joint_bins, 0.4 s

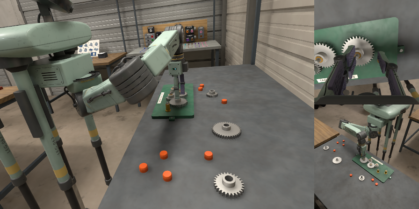R joints 43 109 -68 118 -62 99 -89, 577 142 84, 0 0 -100, -16 -99 0, 47. Torso joints 566. Base. Camera 639 -640 387, -19 89 -41, 98 16 -11

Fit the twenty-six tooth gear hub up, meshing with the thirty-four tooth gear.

172 117 133 123 121 140 80 99 129 128 128 128
